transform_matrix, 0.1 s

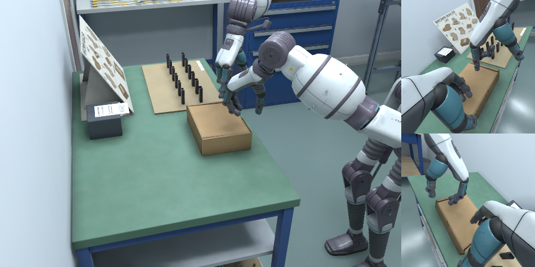R 661 -102 1023, -20 -2 -98, 85 50 -18, 82, tips 21 -12 152, 22 126 154, 8 55 96. L 670 57 1014, -22 -5 -97, -81 56 15, 44, tips 21 -25 154, 34 -90 155, 9 -90 155. Base. Camera 1107 1102 1656, -22 -81 -55, -96 26 0
right matrix: -0.490 0.849 -0.195 0.661 0.868 0.496 -0.021 -0.102 0.079 -0.180 -0.981 1.023; gripper: 0.082; thumb: 0.021 -0.012 0.152; index: 0.022 0.126 0.154; middle: 0.008 0.055 0.096
left matrix: -0.540 -0.812 -0.221 0.670 -0.824 0.564 -0.055 0.057 0.169 0.152 -0.974 1.014; gripper: 0.044; thumb: 0.021 -0.025 0.154; index: 0.034 -0.090 0.155; middle: 0.009 -0.090 0.155
base: 0.000 0.000 0.000

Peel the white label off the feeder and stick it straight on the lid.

right matrix: -0.490 0.849 -0.195 0.661 0.868 0.496 -0.021 -0.102 0.079 -0.180 -0.980 1.023; gripper: 0.084; thumb: 0.021 -0.014 0.152; index: 0.021 0.129 0.153; middle: 0.008 0.054 0.093
left matrix: -0.540 -0.812 -0.221 0.670 -0.824 0.564 -0.055 0.058 0.169 0.152 -0.974 1.014; thumb: 0.022 -0.025 0.154
